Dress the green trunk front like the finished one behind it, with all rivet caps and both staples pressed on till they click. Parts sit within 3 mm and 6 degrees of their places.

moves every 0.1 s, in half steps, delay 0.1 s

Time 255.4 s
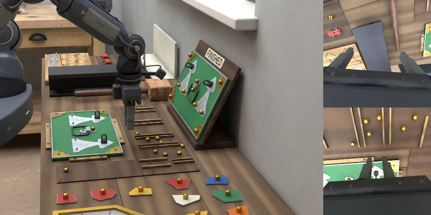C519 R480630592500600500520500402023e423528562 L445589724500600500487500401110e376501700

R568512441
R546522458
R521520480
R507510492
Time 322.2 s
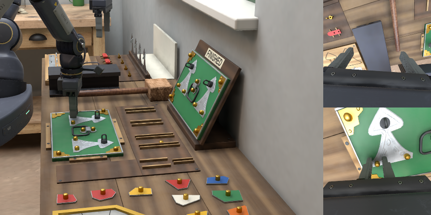C519 R428641649500600500503500400023e406521606 L445589724500600500487500401110e376501700

hold
R497488501
R497472505
R493472512
R488490521
R486510520
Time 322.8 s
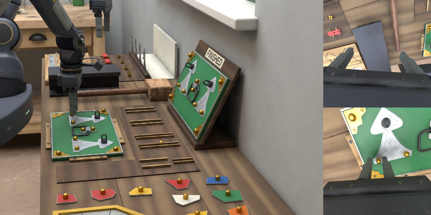C519 R427637651500600500503500400023e404519606 L445589724500600500487500401110e376501700

R491514511
R496512502
R497518501
R497520501
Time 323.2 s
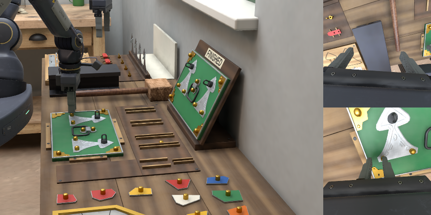C519 R426638653500600499503499400023e404520608 L445589724500600500487500401110e377501700

hold
R497512498
R497502498
R497498498
